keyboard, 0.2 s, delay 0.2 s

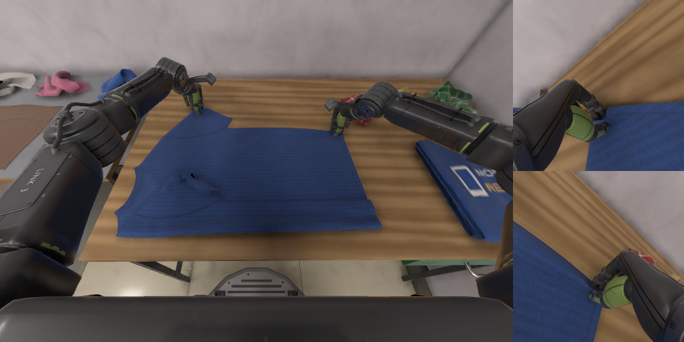R 275 484 517, -1 100 1, 0 -1 100, 4, tips 14 32 126, 21 50 126, 4 53 126, -13 49 122, -28 55 109. L -222 485 637, -1 100 0, 1 0 -100, 13, tips 15 -26 125, 21 -53 126, 4 -55 125, -13 -50 122, -28 -54 109. Base. Head 0 55. Camera 1281, 0 82 57, 100 0 0

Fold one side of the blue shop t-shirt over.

R> r1 x4 thumb 2 17 -6 index 0 -6 -3 middle 0 0 -2 little 0 -1 0 L> x10 thumb 0 -6 -1 index 0 2 -1 middle 0 2 0 little 0 1 0
